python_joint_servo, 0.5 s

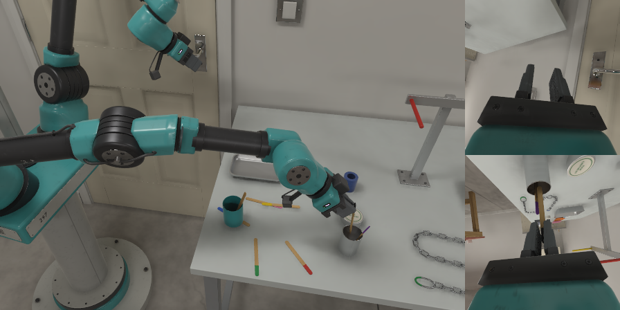R joints -16 76 32 -27 33 10, 976 -32 164, 69 18 -70, -26 97 0, 9. L joints -8 4 123 104 -52 -75, 459 311 297, 48 48 -74, -77 64 -9, 30. Camera 884 -642 807, -22 72 -65, 96 30 0
right.servo_j([-0.271, 1.325, 0.552, -0.475, 0.579, 0.175])
right.gripper.move(0.009)
left.servo_j([-0.140, 0.078, 2.142, 1.822, -0.904, -1.305])
left.gripper.move(0.030)

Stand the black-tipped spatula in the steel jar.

right.servo_j([-0.246, 1.352, 0.643, -0.547, 0.465, 0.249])
right.gripper.move(0.000)
